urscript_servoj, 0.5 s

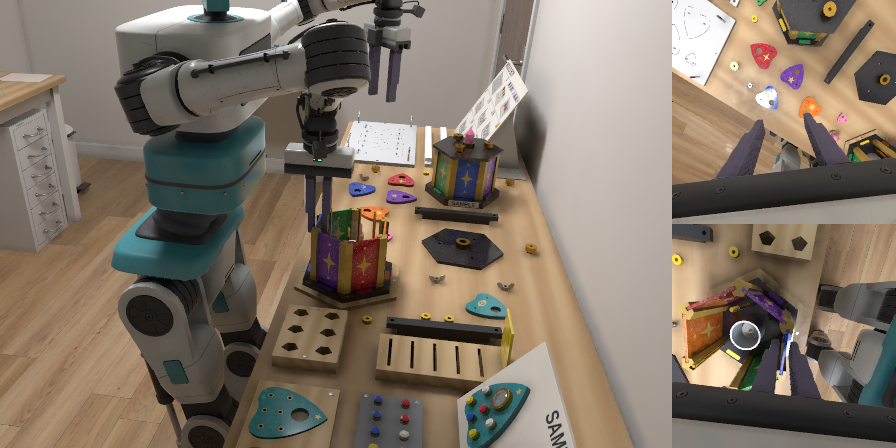R joints 109 13 -114 127 -86 64 17, 275 -32 120, 0 0 -100, -100 -3 0, 16. L joints 133 80 -112 115 -74 106 -100, 350 390 287, -1 0 -100, 69 -72 0, 61. Torso joints 394. Base. Camera 471 -1092 683, -13 88 -46, 99 17 4
servoj([1.9030, 0.2286, -1.9893, 2.2113, -1.4998, 1.1117, 0.2933]) # right
rq_move(224) # right
servoj([2.3276, 1.3999, -1.9625, 2.0135, -1.2985, 1.8417, -1.7483]) # left
rq_move(134) # left
set_torso([0.394])
set_base([0.000, 0.000, 0.0000])

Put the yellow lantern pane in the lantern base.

servoj([2.0025, 0.3658, -1.8999, 2.1733, -1.3115, 1.2177, 0.0878]) # right
rq_move(218) # right
servoj([2.3288, 1.3974, -1.9615, 2.0119, -1.2965, 1.8432, -1.7474]) # left
set_torso([0.393])
set_base([0.000, 0.000, -0.0001])
